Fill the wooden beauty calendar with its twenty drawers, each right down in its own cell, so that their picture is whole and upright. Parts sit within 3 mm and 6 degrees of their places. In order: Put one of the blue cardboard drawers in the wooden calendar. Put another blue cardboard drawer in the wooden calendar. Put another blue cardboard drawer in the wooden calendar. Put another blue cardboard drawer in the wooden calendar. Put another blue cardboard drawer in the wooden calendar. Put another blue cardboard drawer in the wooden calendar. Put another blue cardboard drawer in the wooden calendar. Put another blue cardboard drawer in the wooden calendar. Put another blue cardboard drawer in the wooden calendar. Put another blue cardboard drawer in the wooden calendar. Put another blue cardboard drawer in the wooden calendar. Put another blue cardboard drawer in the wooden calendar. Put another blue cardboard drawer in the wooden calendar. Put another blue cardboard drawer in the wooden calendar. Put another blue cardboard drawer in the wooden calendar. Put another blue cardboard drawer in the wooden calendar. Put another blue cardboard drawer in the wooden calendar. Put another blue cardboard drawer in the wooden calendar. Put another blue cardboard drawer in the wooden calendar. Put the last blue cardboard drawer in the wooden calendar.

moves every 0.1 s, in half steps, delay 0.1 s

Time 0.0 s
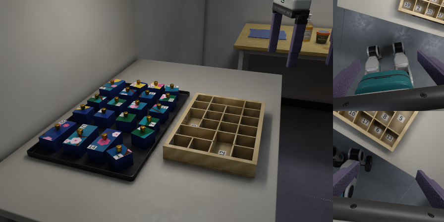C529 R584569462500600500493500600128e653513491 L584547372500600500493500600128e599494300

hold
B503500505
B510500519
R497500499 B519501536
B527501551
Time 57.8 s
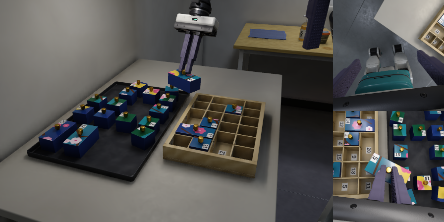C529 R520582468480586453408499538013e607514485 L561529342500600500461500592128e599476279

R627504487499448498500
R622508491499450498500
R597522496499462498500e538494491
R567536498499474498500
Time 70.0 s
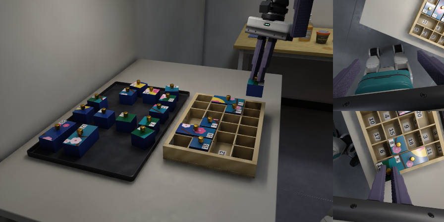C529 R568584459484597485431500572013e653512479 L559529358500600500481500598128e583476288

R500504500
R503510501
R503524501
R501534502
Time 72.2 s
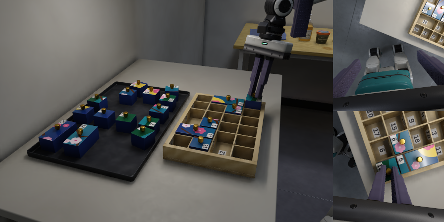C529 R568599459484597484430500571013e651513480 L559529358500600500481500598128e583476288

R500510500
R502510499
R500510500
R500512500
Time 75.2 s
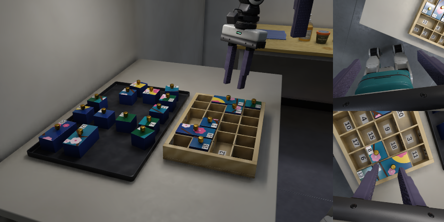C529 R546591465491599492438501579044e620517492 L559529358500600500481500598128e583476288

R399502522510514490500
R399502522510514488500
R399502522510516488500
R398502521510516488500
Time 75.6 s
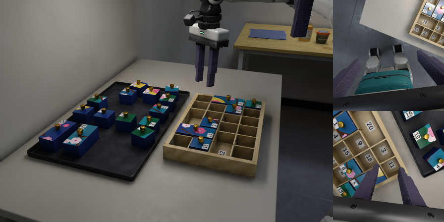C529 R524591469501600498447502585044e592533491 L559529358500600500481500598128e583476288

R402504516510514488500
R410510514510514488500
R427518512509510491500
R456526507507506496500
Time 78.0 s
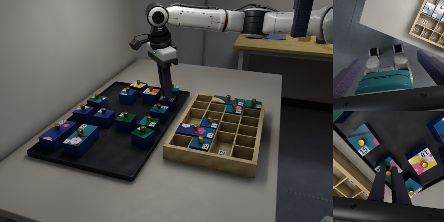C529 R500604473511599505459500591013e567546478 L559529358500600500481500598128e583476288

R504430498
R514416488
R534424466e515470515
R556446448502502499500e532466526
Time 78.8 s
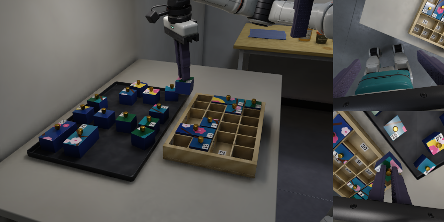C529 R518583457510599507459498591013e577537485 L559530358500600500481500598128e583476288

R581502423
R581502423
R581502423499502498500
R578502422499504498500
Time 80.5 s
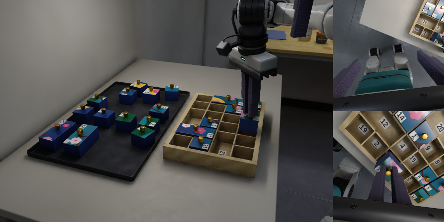C529 R555593422511599505463500593013e578540486 L559529358500600500481500598128e583476288

R499510498
R499510498
R500512500
R500512500
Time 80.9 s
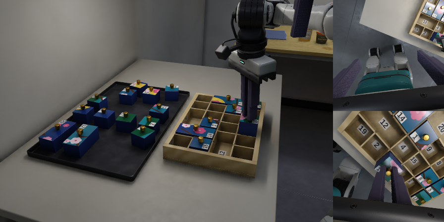C529 R555596421511599505464500593013e579540486 L559529358500600500481500598128e583476288

R500510500
R500510500
R500512500
R500512500
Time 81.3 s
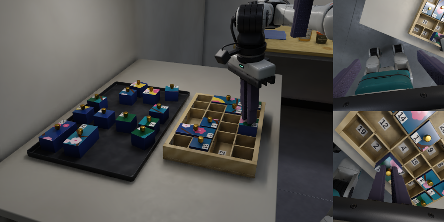C529 R555598421511599505464500593013e579541486 L559529358500600500481500598128e583476288

R500510500
R500510500
R500510500
R500510500
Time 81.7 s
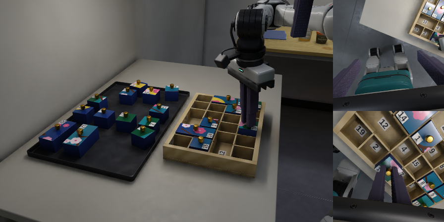C529 R555601421511599505464500593013e579541486 L559529358500600500481500598128e583476288

R500512500
R500512500
R500510500
R500508500
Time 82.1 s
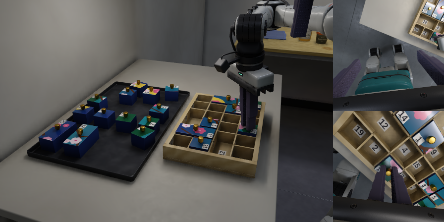C529 R555603421511599505464500593013e579542486 L559529358500600500481500598128e583476288

hold
hold
R500500500
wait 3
R500500500500500500519
hold
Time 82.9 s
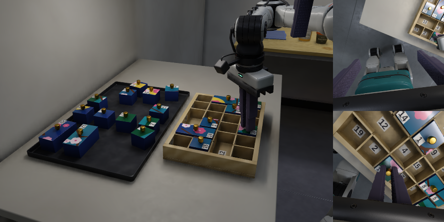C529 R555604421511599505464500593013e579542486 L559529358500600500481500598128e583476288

hold
hold
hold
R500492500
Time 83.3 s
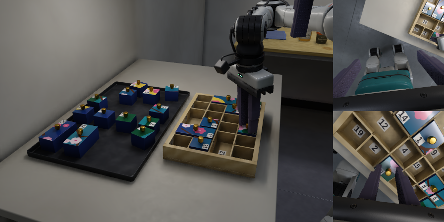C529 R555604421511599505464500593032e579542486 L559529358500600500481500598128e583476288

R500478500
R492462502500502500500
R481448503500504500512
R456450507500510500500
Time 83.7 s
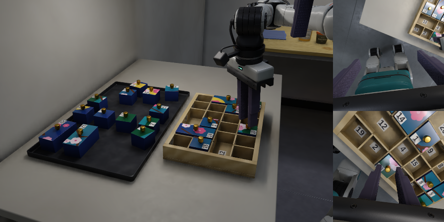C529 R553596422511599504465500594032e578540485 L559529358500600500481500598128e583476288

R428466514500516500500
R408484519500520500500
R402496520500522500500
R399500520500522500500
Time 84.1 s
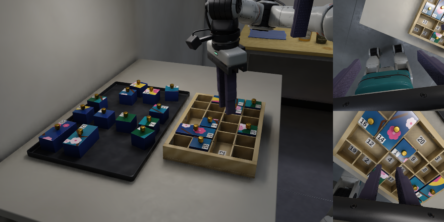C529 R535591425512599502479501598032e571542481 L559529358500600500481500598128e583476288

R399502520501522502500e460504472
R399502520501522502500e460492472
R398500521502522504500e458488468
R398500521502522504500e456482464
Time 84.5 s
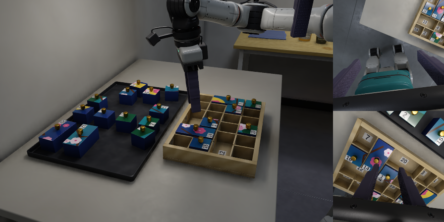C529 R513591430513599500495501600044e562542474 L559529358500600500481500598128e583476288

R398502521501522502500e455486458
R399506520501522502500e454490452
R407516518502520504500e455494449
R430524513502514504500e469500460
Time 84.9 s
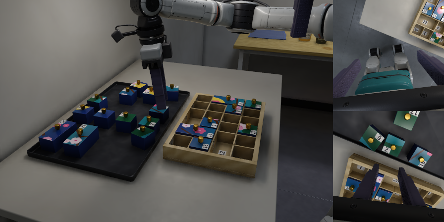C529 R492592434513599498512501599044e551539464 L559530358500600500481500598128e583476288

R461530507502508504500e486510478
R482524505
R495512503
hold
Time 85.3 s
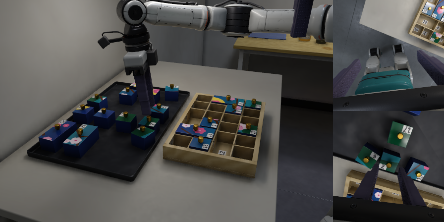C529 R487597435512599498515500599044e549541460 L559529358500600500481500598128e583476288

hold
R498504501500500500488
R498518501
R498534501
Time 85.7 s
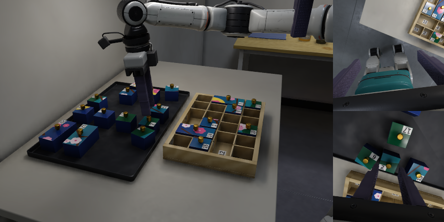C529 R487598435512599498515500599039e549541460 L559529358500600500481500598128e583476288

R498538501
R500534500
R500520500
R500506500
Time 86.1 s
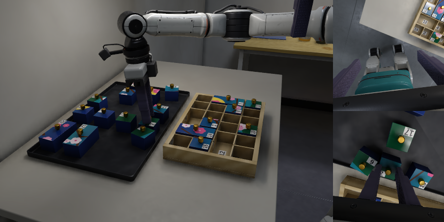C529 R487605435512599498515500599032e550544460 L559529358500600500481500598128e583476288

hold
R500500500500500500468
R500500500
hold
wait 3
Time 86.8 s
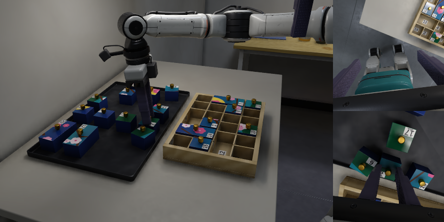C529 R487605435512599498515500599013e550544460 L559529358500600500481500598128e583476288

hold
hold
R500498500
R500484500
R500466500
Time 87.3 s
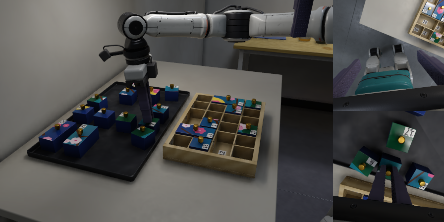C529 R487604435512599498515500599013e549544460 L559529358500600500481500598128e583476288

R502440499
R507422496
R528422489e512470518
R555438480500500500500e523468535
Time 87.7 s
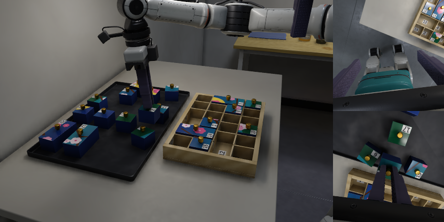C529 R489589434512599498515500599013e550538462 L559529358500600500481500598128e583476288

R575460471e536472546
R589478464e542480548
R597492462e541490544
R599498461
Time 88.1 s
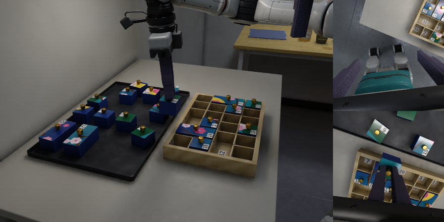C529 R507583427510599499515500599013e558534472 L559530358500600500481500598128e583476288

R598500459
R596502460
R596502460
R596502460
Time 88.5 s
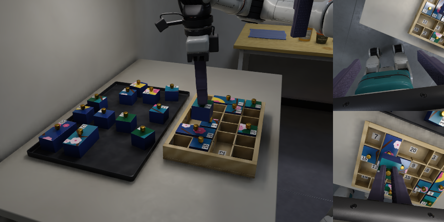C529 R528583418511599499515500599013e565534477 L559529358500600500481500598128e583476288

R596504460
R593508462
R574524469
R551540477
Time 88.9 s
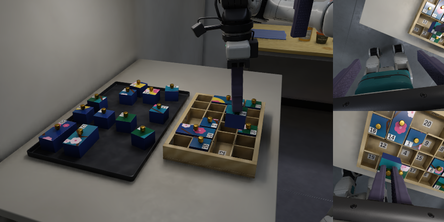C529 R547585410511599499515500599013e567535479 L559529358500600500481500598128e583476288

R527544488
R510536497
R500520500
hold
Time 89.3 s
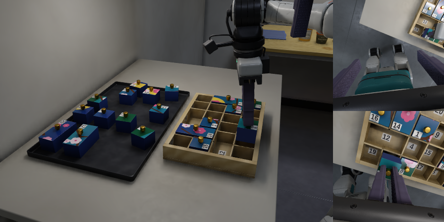C529 R551593409512599498515500599013e568537480 L559529358500600500481500598128e583476288

hold
R500500500
R500502500
R500506500
R500510500
R500510500
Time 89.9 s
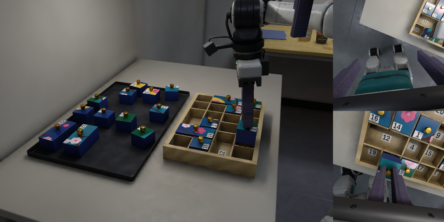C529 R551594409512599498515500599013e569537480 L559529358500600500481500598128e583476288

R500510500
R500510500
R500510500
R500512500
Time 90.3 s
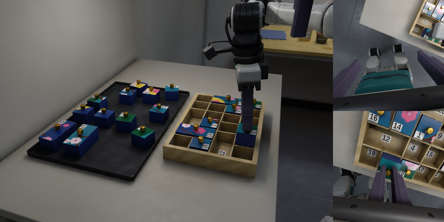C529 R551596409512599498515500599013e569538480 L559529358500600500481500598128e583476288

R500512500
R500510500
R500510500
R500512500
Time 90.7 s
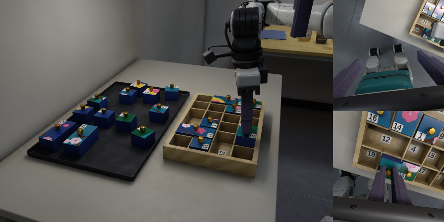C529 R550599409512599498515500599013e569539480 L559529358500600500481500598128e583476288

R500512500
R500510500
R500510500
R500510500
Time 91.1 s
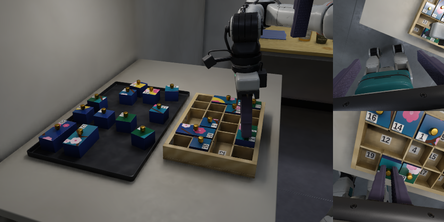C529 R551601409512599498515500599013e569540480 L559529358500600500481500598128e583476288

R500510500
R500512500
R500512500
hold
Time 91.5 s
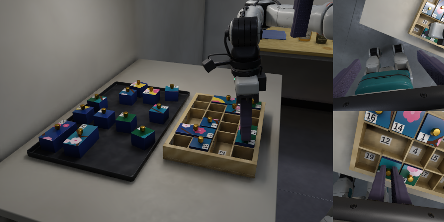C529 R551604409512599498515500599013e570540480 L559529358500600500481500598128e583476288

hold
hold
R500500500
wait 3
R500500500500500500519
hold
hold
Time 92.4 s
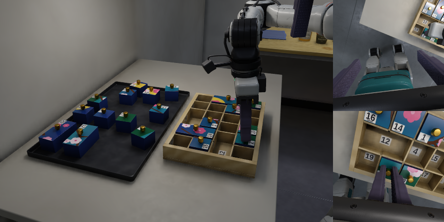C529 R551604409512599498515500599013e570540480 L559529358500600500481500598128e583476288

hold
hold
hold
R500496500
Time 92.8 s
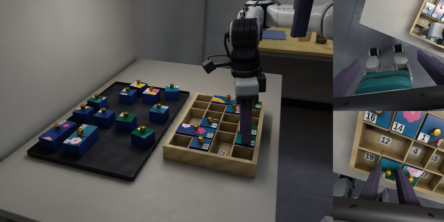C529 R551604409512599498515500599032e570540480 L559529358500600500481500598128e583476288

R500484500
R496468500
R487452500500504500500
R467448502501508502512
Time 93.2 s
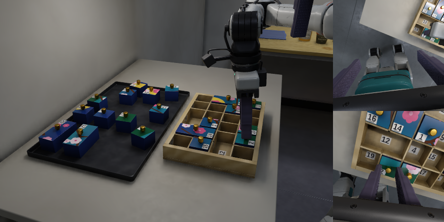C529 R549597409511599498516500599032e569539480 L559529358500600500481500598128e583476288

R437462504501514506500
R413480508502518508500
R401492510503520510500
R398498513504522512500
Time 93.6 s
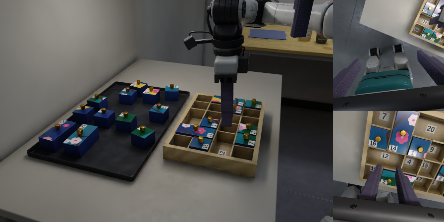C529 R532591411506600498528500596044e564538477 L559529358500600500481500598128e583476288

R398500513504522512500
R399502515504522512500e470494473
R398502518506522511500
R398500521506522511500
